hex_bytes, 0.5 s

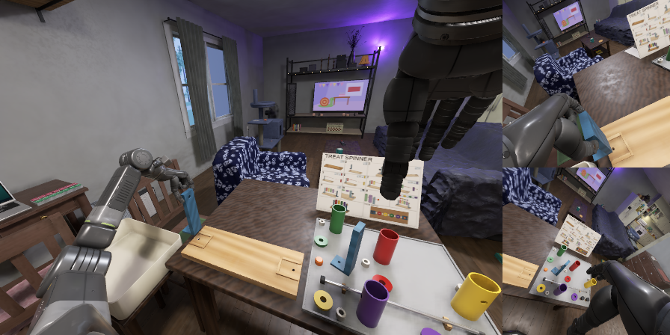R 163 93 191, 0 100 0, 63 0 77, 96, tips 15 -12 123, 21 106 124, 4 106 125, -13 107 122, -28 104 102. L -272 373 596, 24 97 -9, -37 0 -93, 29, tips 15 -16 124, 15 -75 125, 7 -45 62, -10 -42 56, -22 -42 51. Base. Head 39 20. Camera 607, -2 41 91, 100 6 0

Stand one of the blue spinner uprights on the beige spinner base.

7FE7FC7FE80080080000080080080080080080080080080080080080080080080073686A8A18077F2854DAA800800800800800800800800800800800800800800800800800800800800
